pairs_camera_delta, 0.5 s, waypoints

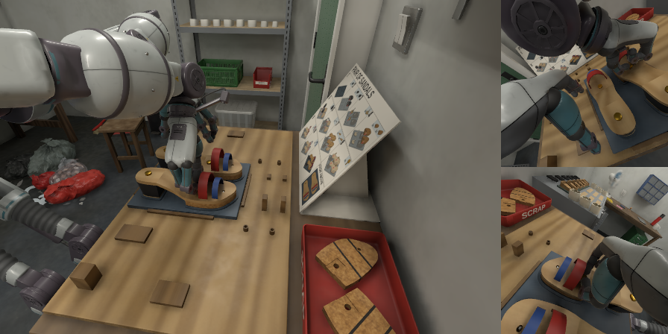R -138 48 617, 8 81 58, -15 58 -80, 1, tips 23 42 133, 28 71 136, 9 56 79. L -189 -96 743, 1 81 59, -99 -8 13, 119, tips 22 14 152, 30 -130 154, 6 -130 154. Base. Camera 463, 0 -81 -59

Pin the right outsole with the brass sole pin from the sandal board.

R: position x=+2 y=+16 z=+11 rotation rx=+0.0 ry=-0.2 rz=+0.2 grip=-1 thumb thumb_x=+4 thumb_y=+23 thumb_z=-12 index index_x=+4 index_y=-22 index_z=-14 middle middle_x=+0 middle_y=+0 middle_z=+0 | L: position x=+2 y=+1 z=+0 rotation rx=+0.0 ry=-0.1 rz=+0.1 thumb thumb_x=+0 thumb_y=+0 thumb_z=+0 index index_x=+0 index_y=+1 index_z=+0 middle middle_x=+0 middle_y=+0 middle_z=+0 | base forward=+0 left=+0 turn_left=+0.0
